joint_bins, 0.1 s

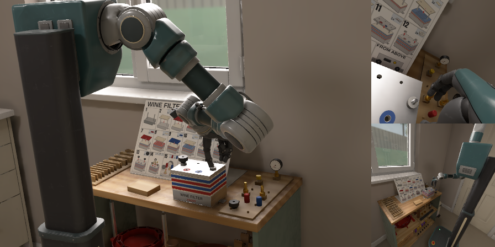R joints 2 46 -40 119 -2 -79 78, 414 -211 151, 1 -1 -100, 90 -44 2, 41, tips 15 18 125, 24 75 126, 6 75 126, -10 41 65, -22 40 58. Torso joints 876. Base. Camera -971 -700 701, 89 38 -27, 37 -93 -7

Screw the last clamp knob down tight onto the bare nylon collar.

120 141 126 119 129 161 122 110 128 128 128 128 128 128 128 128 128 128 128 128 129 128 129 128 128 128 128
